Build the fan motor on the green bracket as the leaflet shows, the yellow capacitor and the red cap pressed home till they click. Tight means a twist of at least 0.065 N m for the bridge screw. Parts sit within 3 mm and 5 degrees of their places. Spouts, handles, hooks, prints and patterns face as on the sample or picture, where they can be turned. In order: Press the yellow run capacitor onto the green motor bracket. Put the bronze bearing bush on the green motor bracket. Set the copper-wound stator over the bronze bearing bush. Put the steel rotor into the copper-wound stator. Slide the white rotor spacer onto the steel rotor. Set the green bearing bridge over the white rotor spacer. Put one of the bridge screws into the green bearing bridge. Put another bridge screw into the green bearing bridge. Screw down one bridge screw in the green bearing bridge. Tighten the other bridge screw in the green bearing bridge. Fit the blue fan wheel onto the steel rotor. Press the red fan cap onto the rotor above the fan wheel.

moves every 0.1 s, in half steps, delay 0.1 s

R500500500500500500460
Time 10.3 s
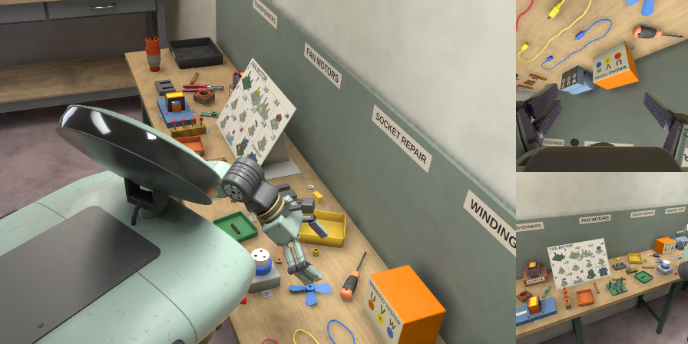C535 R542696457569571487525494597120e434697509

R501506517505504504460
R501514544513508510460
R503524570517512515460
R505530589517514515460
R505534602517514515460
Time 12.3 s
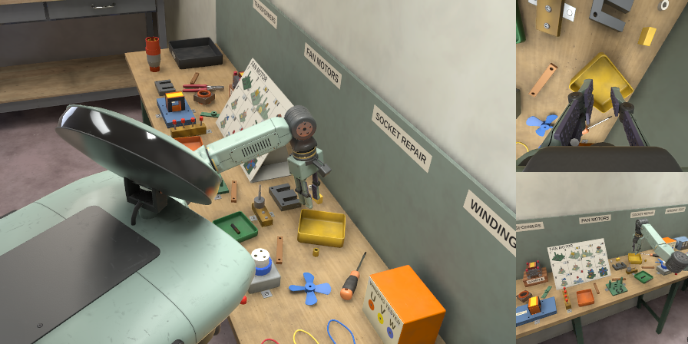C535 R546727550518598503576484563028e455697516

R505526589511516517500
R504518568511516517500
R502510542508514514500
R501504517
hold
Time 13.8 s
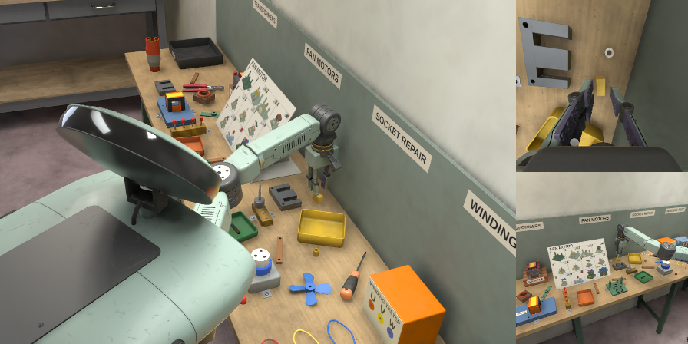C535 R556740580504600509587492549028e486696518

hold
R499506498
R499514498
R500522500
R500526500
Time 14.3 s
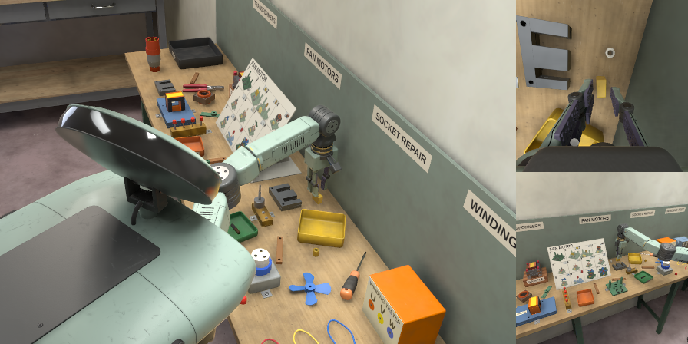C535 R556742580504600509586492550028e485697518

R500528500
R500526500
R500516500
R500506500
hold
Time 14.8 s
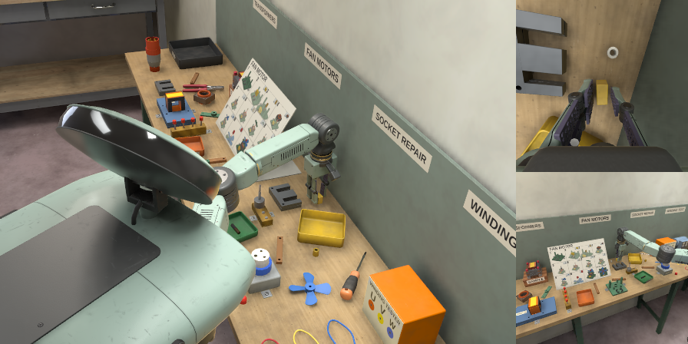C535 R556748580504600509587492549028e484700518

R500500500500500500472
hold
hold
hold
hold
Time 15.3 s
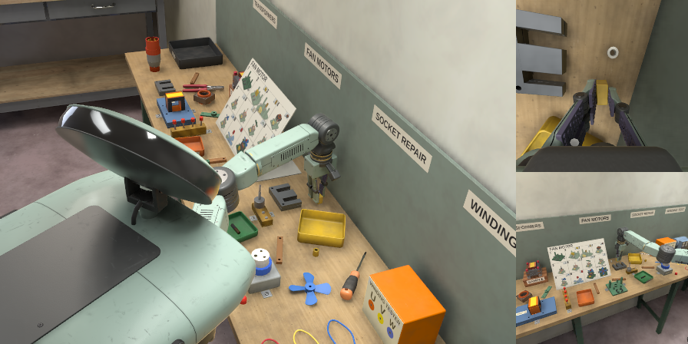C535 R556748580504600509587492549017e484700518

hold
hold
hold
R500472500500500497500
R496442501504502495500
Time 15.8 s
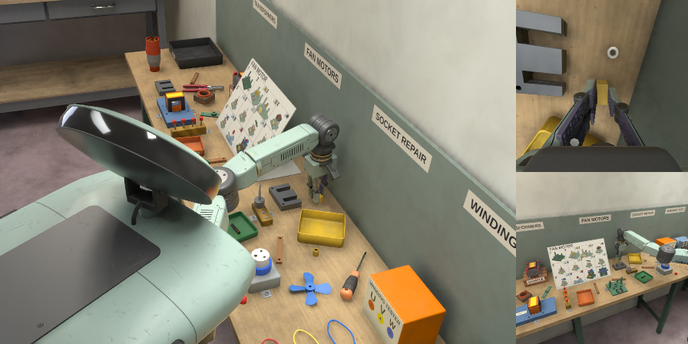C535 R556747580504600509587492549017e484700518

R472424503509502488500
R448424507515504483500
R424432513519506478500
R411446512523506477500
R403456514526504478500e361520476
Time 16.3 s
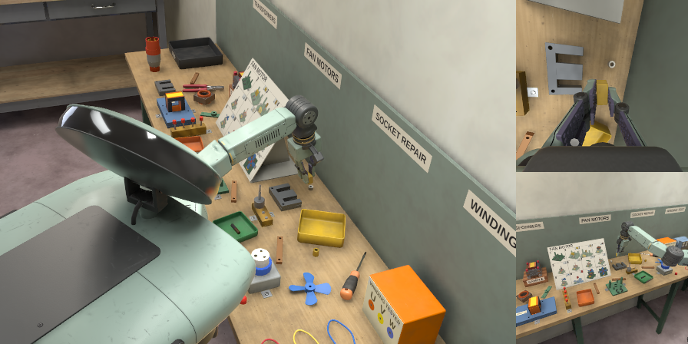C535 R544729582518596521586474544017e467695518

R403464514525504481500e376528469
R398468515525504483500
R398472515526504488500
R398476515521502494500
R397482513514502502500
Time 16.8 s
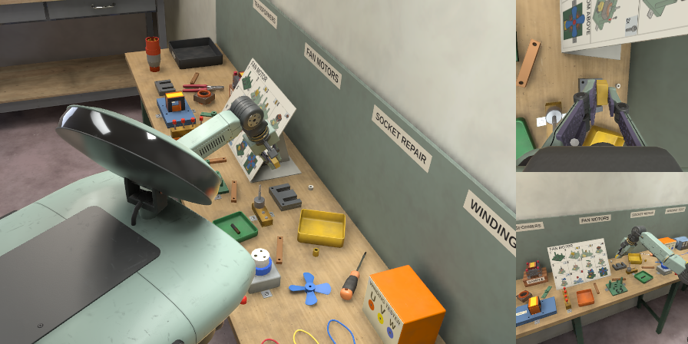C535 R517720586533584542582452532017e433700509

R394486513503502513500
R396490512490502523500
R391492513481500527500
R391498513475500529500
R393504511473502528500
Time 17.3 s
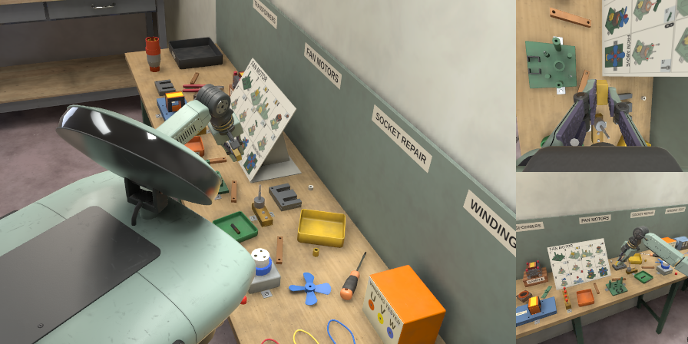C535 R486717590518592535589470533017e424694502

R396512509471504525500
R399526509471504522500
R409542509473502521500
R436568506475502517500
R467588503481502512500
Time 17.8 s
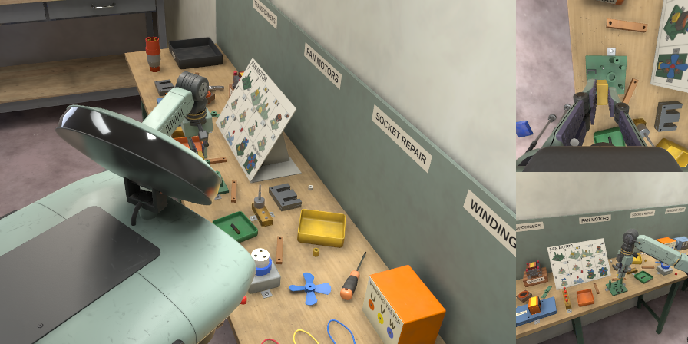C535 R462723592502599512594494535017e428690504

R490582500490502507500
R498558501497500502500
R500528500
hold
hold
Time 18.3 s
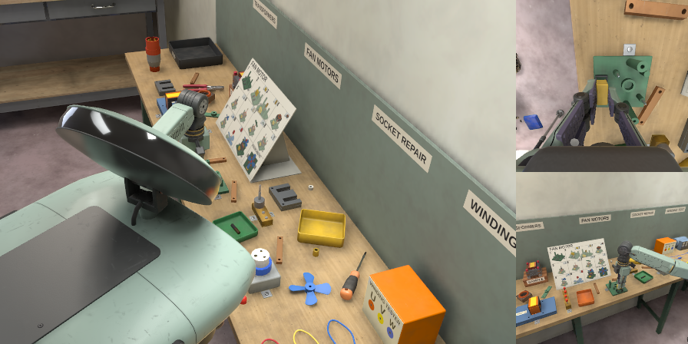C535 R460739592498600505594500534017e429697506

hold
R499506498507500492500
R497512500512500483500
R495514496516498478500e449540473
R496514498514498479500
R499512498510500487500
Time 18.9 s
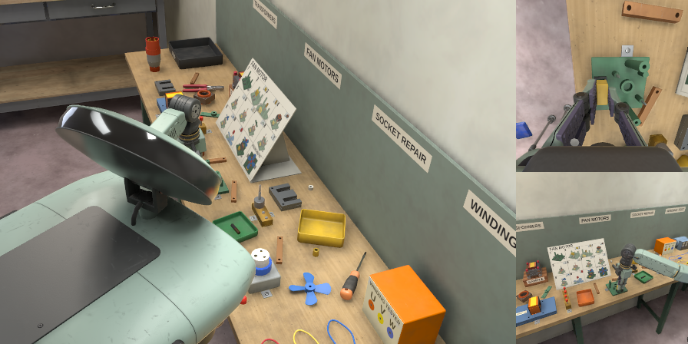C535 R459741592508599513593488534017e422701502

R500508500
R500504497
R501502494497500500500
R499502496493500498500
R497502500490500497500
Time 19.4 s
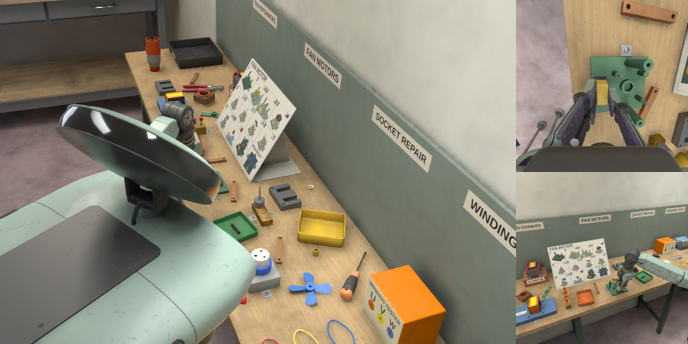C535 R459743591514598517592481534017e418705499

R496502501492500496500
R497502500496500501500
R500502500494500509500
R504506502493500518500
R504510502494500515500
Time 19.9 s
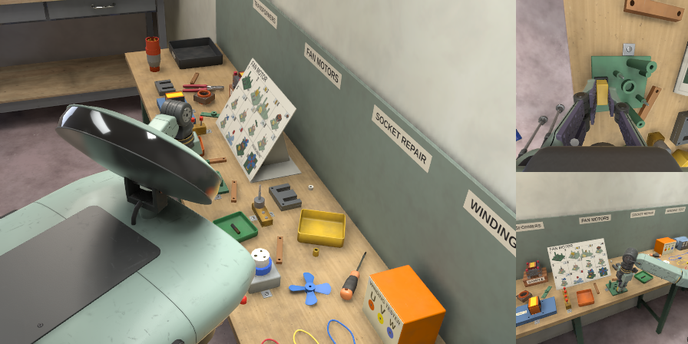C535 R459743591511599511593486535017e423703503

R504512502496500508500
hold
hold
hold
R500518500
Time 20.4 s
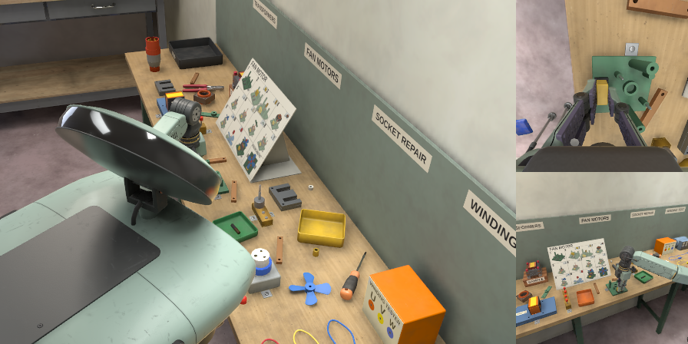C535 R460744592506599508593492535016e425702504

R501526502
R501532502
R500534500
R500536500
hold
hold
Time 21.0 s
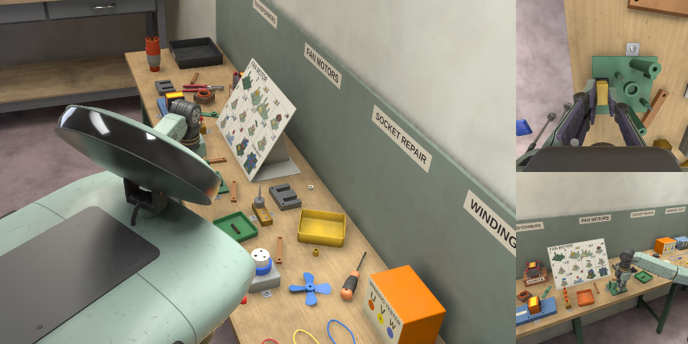C535 R460745592506599509593492535016e425703504

R501526502
R501516502
R500508500
R500500500
R500498500
hold
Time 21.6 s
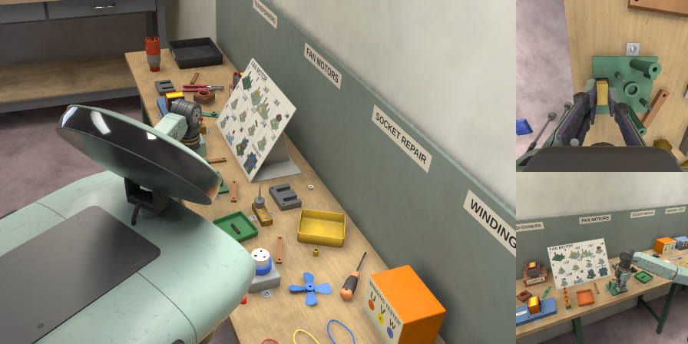C535 R460745592506600508593492535017e425703504

hold
R500500500
R500502500500500500510
R500502500500500500506
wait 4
R500470500
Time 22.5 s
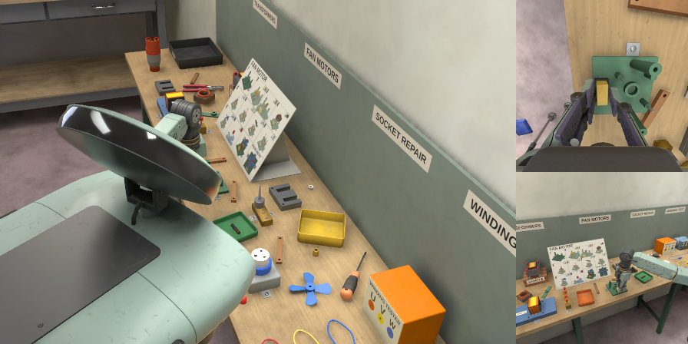C535 R460745592506600508593492535023e425703504

R505438496502500499505
R525420483512502496500
R547422466522504493500
R565442450527504489500
R581460438527504487500
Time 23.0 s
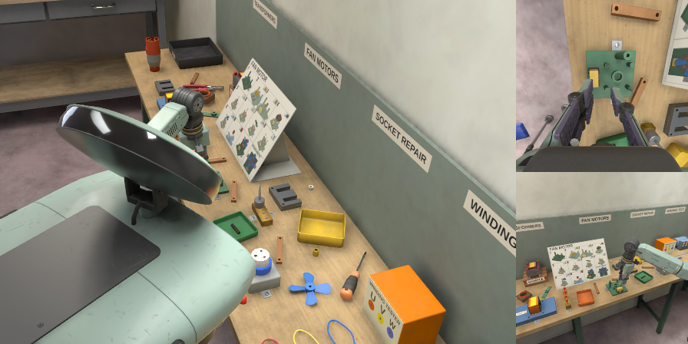C535 R465730588508598516593487533028e421697501

R590474434528504484500
R593480431528506481500e460538468
R593486431526506478500
R593492431523506477500
R595496430517508477500
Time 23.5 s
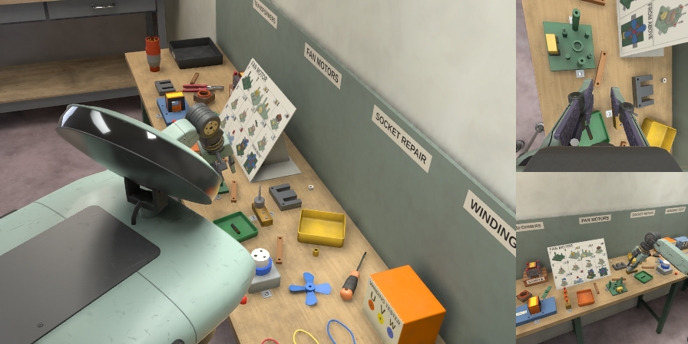C535 R490722569525587542591464522028e409704491

R594496428511508479500
R592500430499508488500
R592504430486508498500
R589508429474508509500
R590510426469508516500
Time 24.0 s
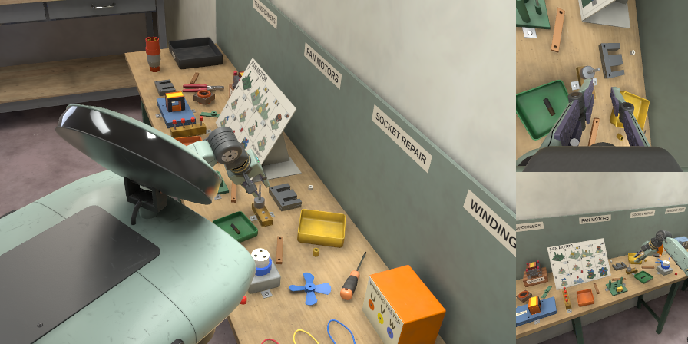C535 R512722552536583543587454515028e412706494

R588514428469508519500
R588518428469506521500
R585522430472506526500
R585528430473506528500
R582542432476506528500e620486542
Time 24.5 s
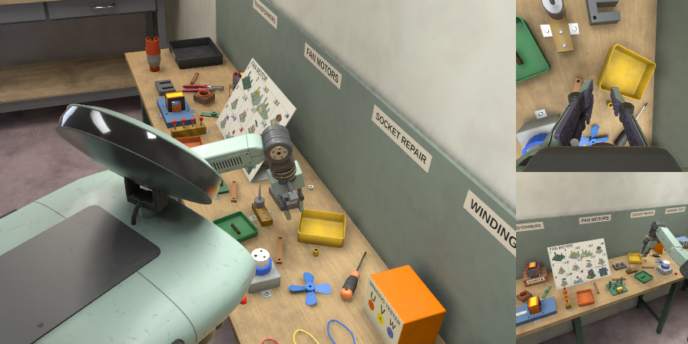C535 R535726533521596517595476520028e437693509

R568554443481504525500
R542558463487504520500
R516552485493502513500
R503532498
R500510500498500501500
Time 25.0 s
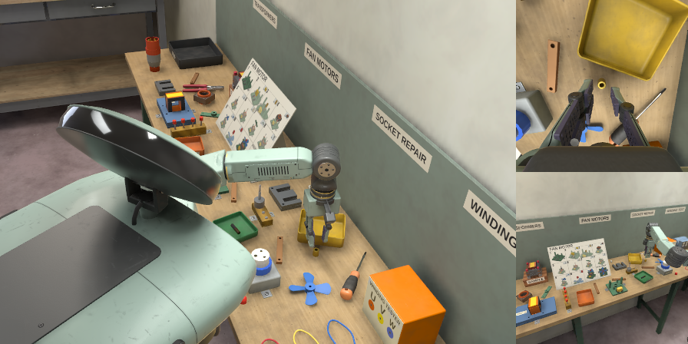C535 R550739520501600501598499518028e460692516

hold
hold
R500512500
R500522500
R500524500
